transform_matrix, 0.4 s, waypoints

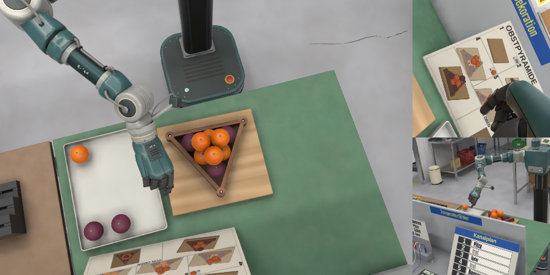R 660 -279 167, 34 -27 -90, 91 35 24, 40, tips 15 9 125, 15 84 126, 6 44 74, -10 40 66, -21 39 59. Base. Camera 813 -194 1100, -24 6 -97, 25 97 0
matrix: -0.253 0.906 0.340 0.660 0.897 0.351 -0.269 -0.279 -0.363 0.237 -0.901 0.167; gripper: 0.040; thumb: 0.015 0.009 0.125; index: 0.015 0.084 0.126; middle: 0.006 0.044 0.074; ring: -0.010 0.040 0.066; little: -0.021 0.039 0.059
base: 0.000 0.000 0.000

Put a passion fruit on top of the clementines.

matrix: -0.057 0.942 0.331 0.713 0.942 0.161 -0.295 -0.392 -0.331 0.294 -0.896 0.147
